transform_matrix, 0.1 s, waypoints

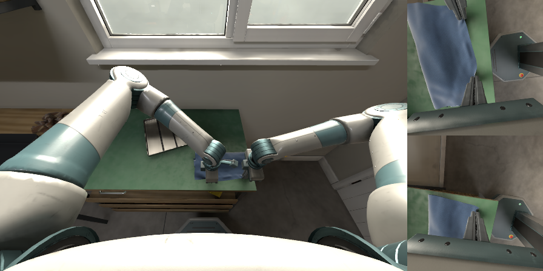R 388 -210 25, 4 -1 -100, -100 1 -4, 1. L 381 -33 26, 4 0 -100, -100 0 -4, 1. Base. Head 0 52. Camera 131 -2 689, 61 0 -79, 0 -100 0
right matrix: -0.005 -0.999 0.044 0.388 -1.000 0.005 -0.005 -0.210 0.005 -0.044 -0.999 0.025; gripper: 0.001
left matrix: -0.005 -0.999 0.041 0.381 -1.000 0.005 0.002 -0.033 -0.002 -0.041 -0.999 0.026; gripper: 0.001
base: 0.000 0.000 0.000
head: 0.001 0.908

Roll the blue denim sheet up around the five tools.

right matrix: -0.006 -0.997 0.071 0.388 -1.000 0.006 -0.005 -0.210 0.004 -0.071 -0.997 0.020; gripper: 0.000
left matrix: -0.005 -0.998 0.068 0.381 -1.000 0.005 -0.001 -0.033 0.001 -0.068 -0.998 0.021; gripper: 0.000
head: 0.004 0.907
